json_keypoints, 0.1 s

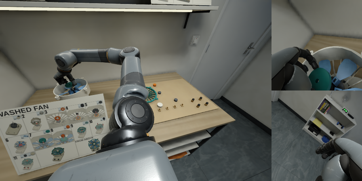R 435 -268 268, 0 0 -100, 100 1 0, 96, tips 17 -13 122, 29 106 123, 6 107 125, -18 107 121. L -254 689 182, 1 2 -100, 89 -46 0, 34, tips 17 -12 112, 27 -81 114, 6 -44 67, -13 -41 59. Base. Head 76 40. Camera 69 83 552, 19 75 -64, 97 -24 0
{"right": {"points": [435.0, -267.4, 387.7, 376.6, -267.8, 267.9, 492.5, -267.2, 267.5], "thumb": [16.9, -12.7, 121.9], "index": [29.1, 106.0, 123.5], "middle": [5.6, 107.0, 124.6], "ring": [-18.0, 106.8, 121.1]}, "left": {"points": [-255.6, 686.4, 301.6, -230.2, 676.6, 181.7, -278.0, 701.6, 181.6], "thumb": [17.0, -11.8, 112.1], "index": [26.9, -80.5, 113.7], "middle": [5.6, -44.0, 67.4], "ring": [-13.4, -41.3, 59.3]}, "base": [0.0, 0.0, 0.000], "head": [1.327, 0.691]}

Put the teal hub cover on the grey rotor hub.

{"right": {"points": [436.2, -267.2, 386.9, 377.6, -267.8, 267.2, 493.6, -267.1, 266.6], "thumb": [16.8, -12.7, 121.9], "index": [29.1, 105.9, 123.5]}, "left": {"points": [-255.0, 686.5, 297.5, -236.9, 680.0, 177.4, -271.4, 698.4, 177.6], "thumb": [17.1, -14.1, 112.6], "index": [26.9, -77.7, 113.2], "middle": [5.6, -44.0, 67.8], "ring": [-13.3, -41.4, 59.3]}}
